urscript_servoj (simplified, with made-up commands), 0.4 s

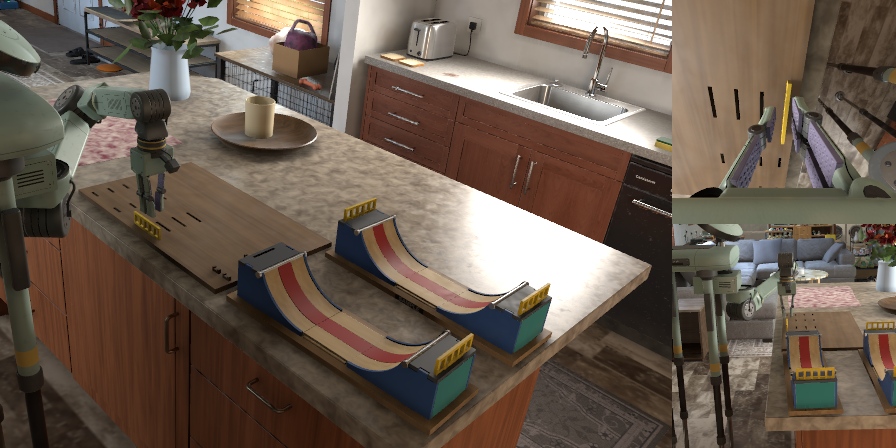R joints -52 107 48 135 48 104 -10, 452 -93 92, 1 0 -100, -100 -9 -1, 21. Torso joints 610. Base. Camera -341 -1360 837, 67 58 -46, 69 -71 10
servoj([-0.9124, 1.8687, 0.8391, 2.3551, 0.8312, 1.8186, -0.1741])
rq_move(211)
set_torso([0.610])
set_base([0.000, 0.000, 0.0000])

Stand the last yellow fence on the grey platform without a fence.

servoj([-1.0114, 1.8532, 0.8360, 2.4033, 0.8252, 1.7990, -0.0261])
set_base([0.000, 0.000, 0.0001])
